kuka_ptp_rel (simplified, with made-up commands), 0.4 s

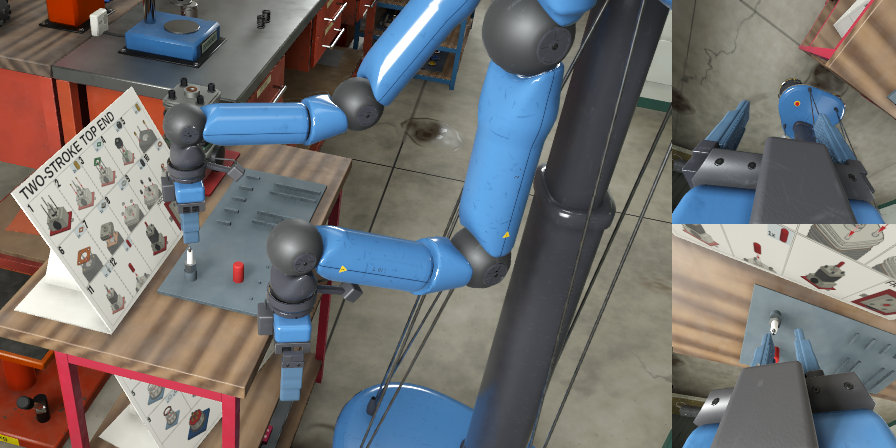R joints -24 29 66 0 -96 5, 563 -2 911, -1 0 -100, 32 -95 0, 31. L joints 26 -7 120 0 -113 -16, 347 347 940, 0 0 -100, 17 -99 0, 94. Torso joints 775. Base. Camera 309 1145 1775, -1 -81 -58, -100 -4 8

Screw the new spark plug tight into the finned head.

R: PTP_REL {A1 -1.38, A2 0.34, A3 -1.66, A4 -0.09, A5 1.72, A6 -3.33}
